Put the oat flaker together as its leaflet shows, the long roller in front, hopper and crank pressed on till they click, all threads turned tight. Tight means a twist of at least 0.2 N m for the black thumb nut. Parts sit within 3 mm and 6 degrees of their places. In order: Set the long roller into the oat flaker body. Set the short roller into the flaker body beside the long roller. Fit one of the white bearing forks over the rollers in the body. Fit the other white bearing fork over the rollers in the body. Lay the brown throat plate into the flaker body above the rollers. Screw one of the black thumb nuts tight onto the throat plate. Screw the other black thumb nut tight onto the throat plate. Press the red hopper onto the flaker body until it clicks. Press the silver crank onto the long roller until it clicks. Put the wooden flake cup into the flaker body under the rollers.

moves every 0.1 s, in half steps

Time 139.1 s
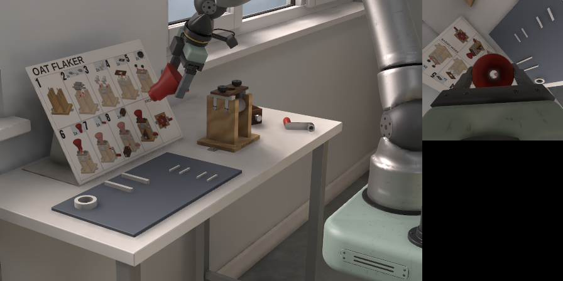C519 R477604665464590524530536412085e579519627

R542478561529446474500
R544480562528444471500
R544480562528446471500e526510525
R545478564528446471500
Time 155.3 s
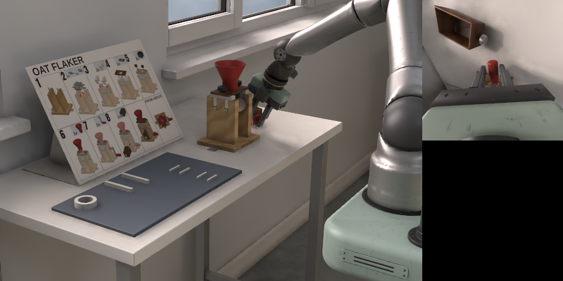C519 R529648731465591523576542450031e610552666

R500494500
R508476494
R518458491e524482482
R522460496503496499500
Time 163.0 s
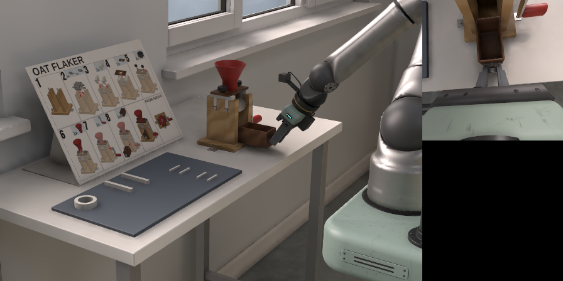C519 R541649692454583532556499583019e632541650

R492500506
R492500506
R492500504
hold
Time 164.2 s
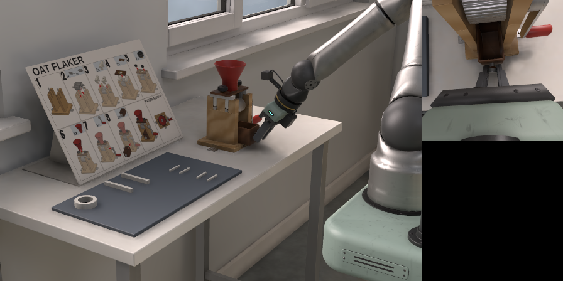C519 R529650699454583532555499583019e623544657

R471500520e478512516
R476500516e483510514
R486500510e489506507
R492500504e494504505
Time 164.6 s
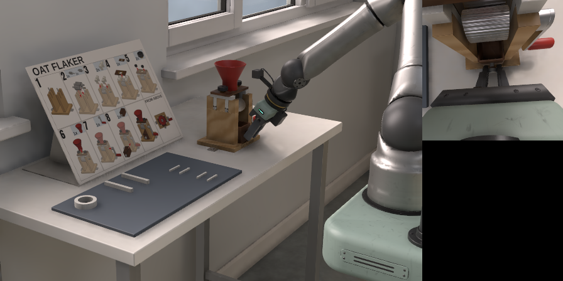C519 R524650702454583532555499583019e619546660

Re499502502
hold
hold
R500500500501500498510
R500500500500500500509
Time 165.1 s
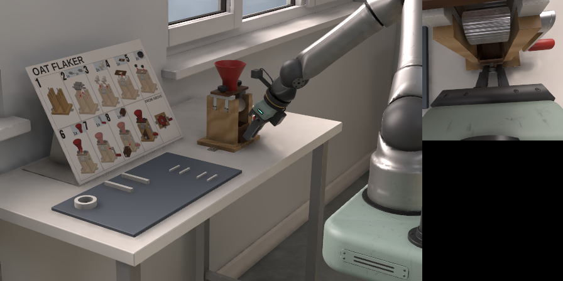C519 R524650703454583532556499583019e618546660

R500500500500500500500
hold
hold
hold
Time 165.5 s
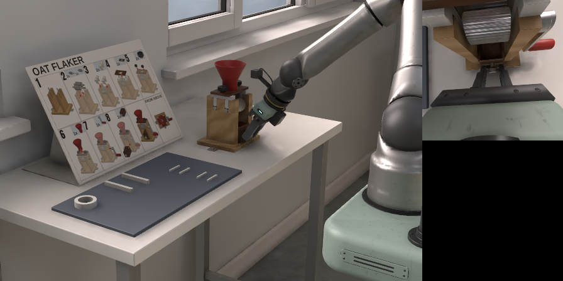C519 R524650703454583532556499583028e618546660

R502498501
R510482495
R521464488
R532444479e533460454
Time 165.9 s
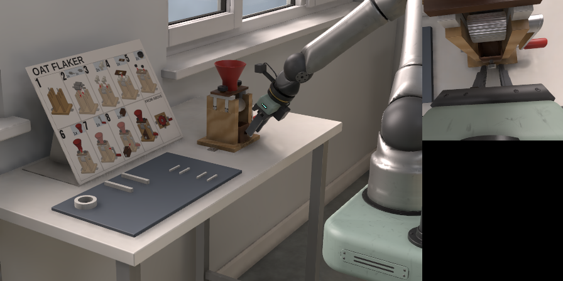C519 R527644701454583532556499583028e620542656

R537432474500500500533e549462444
R539430475e553468443
R534436477
R529450482
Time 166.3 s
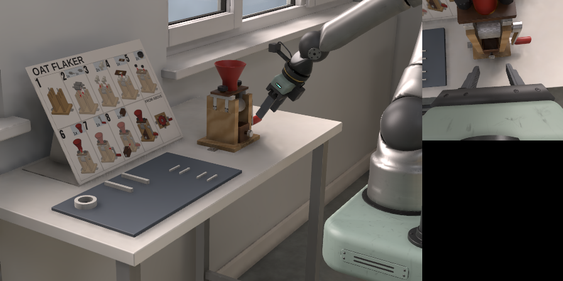C519 R534631696454583532556499583061e631534644

R519466487
R510480495
hold
hold
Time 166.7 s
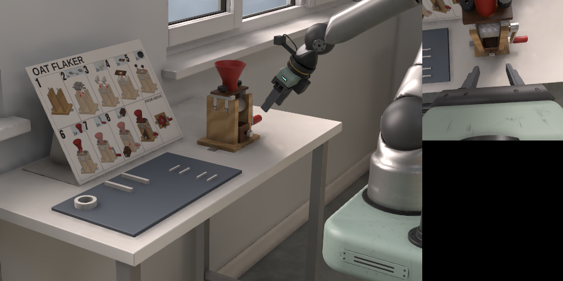C519 R537626694454583532556499583061e635534640

hold
R500500500
hold
hold
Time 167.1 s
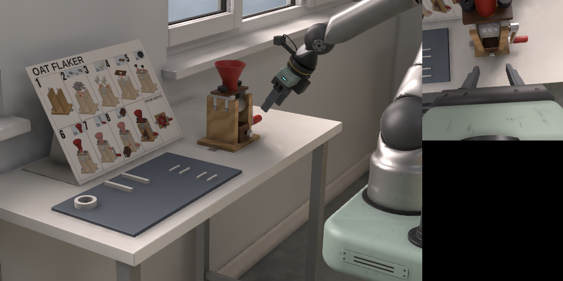C519 R537626694454583532556499583061e635534640

hold
hold
hold
hold
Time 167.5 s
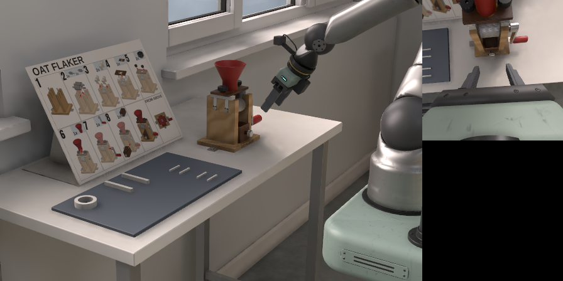C519 R537626694454583532556499583061e635534640

done
